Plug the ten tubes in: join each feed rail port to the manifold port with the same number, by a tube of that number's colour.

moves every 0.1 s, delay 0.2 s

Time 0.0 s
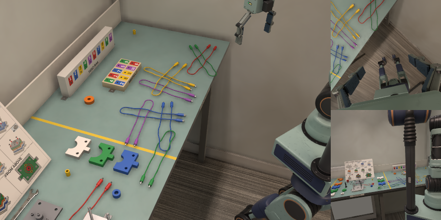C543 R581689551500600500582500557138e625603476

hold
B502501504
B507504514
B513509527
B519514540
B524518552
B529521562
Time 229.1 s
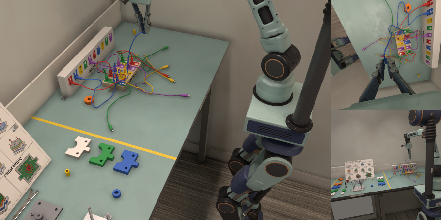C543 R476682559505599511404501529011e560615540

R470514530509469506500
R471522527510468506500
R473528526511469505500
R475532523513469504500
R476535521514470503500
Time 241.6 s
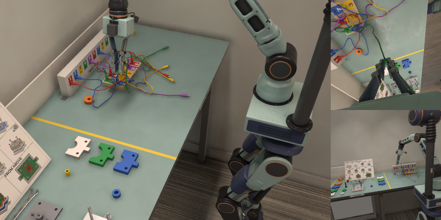C543 R455699525491595472587494450010e548620530

R491499549500532502500
R484506548498532503500
R479513544497531504500
R473521537496531504500
R469528528495531505500
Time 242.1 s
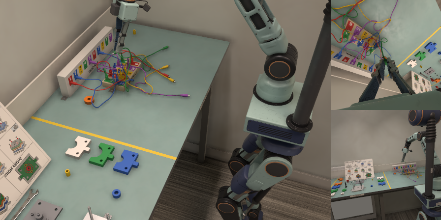C543 R450698552473594481543494410010e549620534

R467534522494531506500
R469537518494530507500
R473543514493528507500
R477548510492525507500e486517507
R478546509494518506500
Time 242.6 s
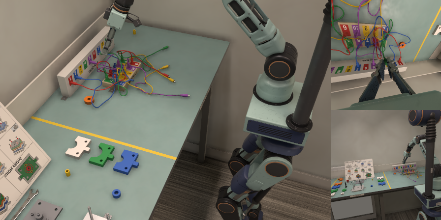C543 R433715565456589490488483402011e539629537

R478538508497510504500
R480525505499504501500
R484512504
R492503502
R498501500
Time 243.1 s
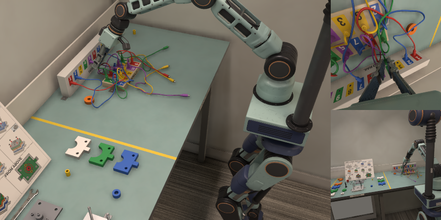C543 R423734570449586494466474409011e532639540

R499499499500500501500
R500499500
hold
R499500500
R496500499
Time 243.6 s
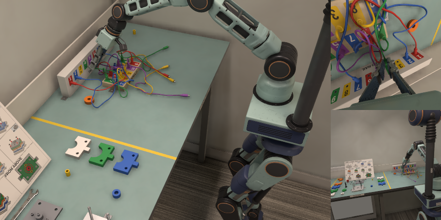C543 R421734570448585495467474409011e530641540

R495500498
R495500499
R496500501
R497500502
R497500502
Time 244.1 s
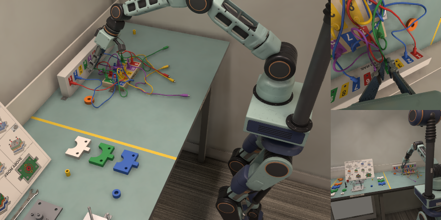C543 R419734570449586494467474409011e529643540

R496500502501500501500
R495499502
R495499502500501502500
R494498502
hold
